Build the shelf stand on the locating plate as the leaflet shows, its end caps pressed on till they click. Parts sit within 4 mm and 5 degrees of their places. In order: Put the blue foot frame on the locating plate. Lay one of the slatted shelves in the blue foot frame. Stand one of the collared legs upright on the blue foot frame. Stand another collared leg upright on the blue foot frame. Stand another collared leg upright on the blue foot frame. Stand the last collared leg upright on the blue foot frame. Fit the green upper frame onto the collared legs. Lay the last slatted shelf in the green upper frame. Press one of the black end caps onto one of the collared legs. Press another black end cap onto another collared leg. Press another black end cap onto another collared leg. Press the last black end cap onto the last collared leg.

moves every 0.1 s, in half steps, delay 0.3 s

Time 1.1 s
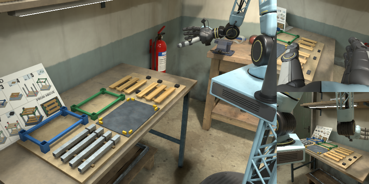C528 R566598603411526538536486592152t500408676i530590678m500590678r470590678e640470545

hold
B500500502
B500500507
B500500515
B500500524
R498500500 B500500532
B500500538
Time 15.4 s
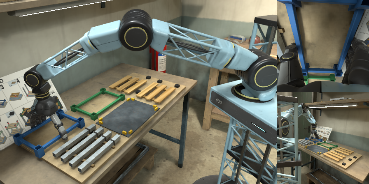C528 R391666470499600500416499554152t500407675i530593677m500592677r470592677e496548456

R535442511501502506500
R562454516503504508500
R580464522504504513500
R589476528504504513500
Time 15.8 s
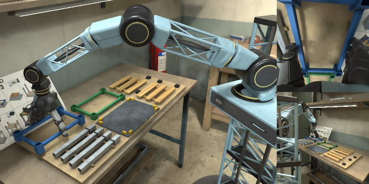C528 R393658470498600500416498554152t500407675i530592677m500592677r470592677e500539455

R597484531504504513500
R608490536502502512500
R617492543500502512500
R622496552499502510500
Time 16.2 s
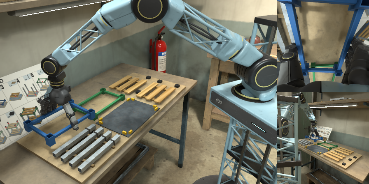C528 R410653476489599503418489556152t500407675i530592677m500592677r470592677e513517454

R622498558495502505500
R622500556494500499500
R620500558495500493500
R618502555496500487500t500527508
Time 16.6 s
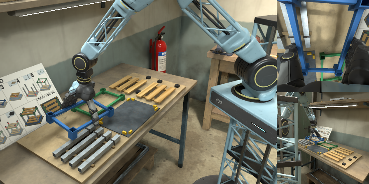C528 R434652485479598504420481557152t500406675i530592677m500592677r470592677e527500462

R616502551496498483500
R613504549499496480500
R603506544499496478500
R584510533501498480500
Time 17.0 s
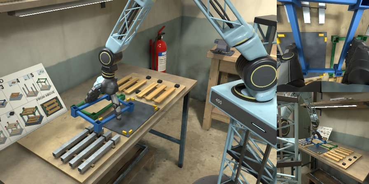C528 R456653496482598501420484558152t500406675i530592677m500592677r470592677e535494471

R561512524500500484500
R538516515
R519518509501500494500
R506512503
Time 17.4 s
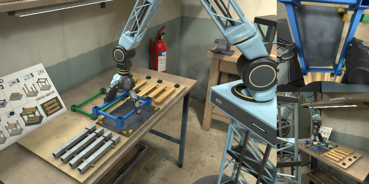C528 R479655505496600500417496556152t500406675i530592677m500592677r470592677e540491476

R500504500
hold
hold
hold
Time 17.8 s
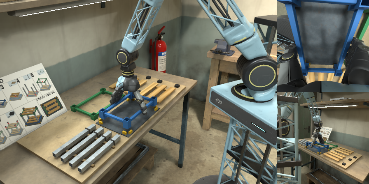C528 R483659507499600501417499556152t500406675i530592677m500592677r470592677e538492476

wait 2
R500498500
R498502500500498502500
R496506498
R498508498
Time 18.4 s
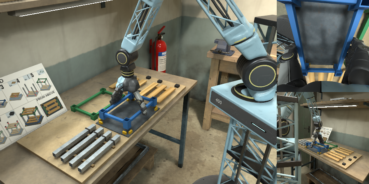C528 R483659507499600501417499556152t500406675i530592677m500592677r470592677e537492476

R500508500
R500508500
R500508500
R500508500
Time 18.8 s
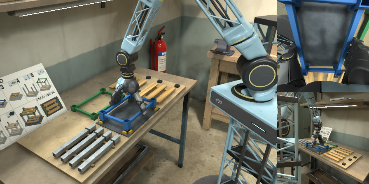C528 R482661507499600500416499555152t500406675i530592677m500592677r470592677e536494477

R502508500
R500510498
R500510498
R500508500
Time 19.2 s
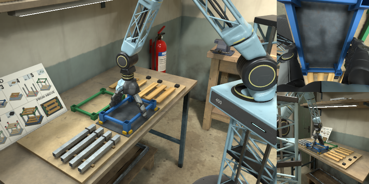C528 R482663507498600500417498555152t500406675i530592677m500592677r470592677e535495478

R500508500
R500496500
R500496500
hold
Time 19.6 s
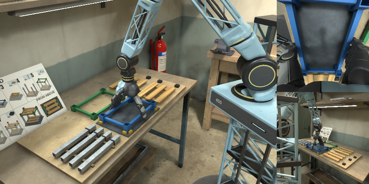C528 R482665507498600501417498555152t500406675i530592677m500592677r470592677e534496478

hold
hold
hold
R500500500t500517507i500489504m500490504r500490504
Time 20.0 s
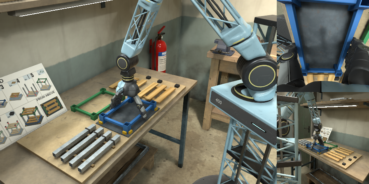C528 R482665507498600501417498555152t500405674i530592677m500592677r470592677e534496478

Rt500504502i500498501m500498501r500498501
Rt500499500i500501500m500501500r500501500
hold
Ri500501500m500501500r500501500
Rt500501501
Rt500498499i500503498m500503498r500503498
Rt500495496i500506496m500506496r500506496
Ri500505496r500505496
Rt500497497i500502498m500503498r500502498
Rt500499500m500499500
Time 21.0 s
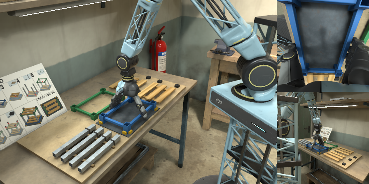C528 R482665507498600501417498555152t500402673i530596675m500596675r470596675e534496478

Ri500499501r500499501
Rt500501501m500499501
hold
R500498500
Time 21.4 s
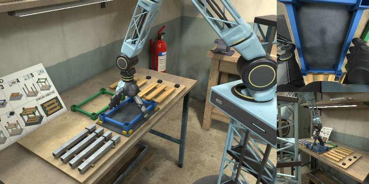C528 R482665507499600500417499555152t500398671i530599673m500598673r470598673e534496478

R500490500
R500478500
R500464500
R502460498
R500474500
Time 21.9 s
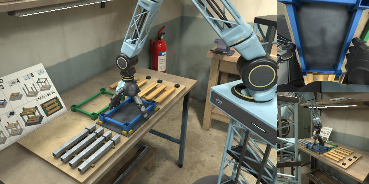C528 R482663507498600500417498555152t500400671i530598674m500598674r470598674e535494478

hold
hold
R500500500
R504498501502500500500t500501501i500497502m500496502r500497502
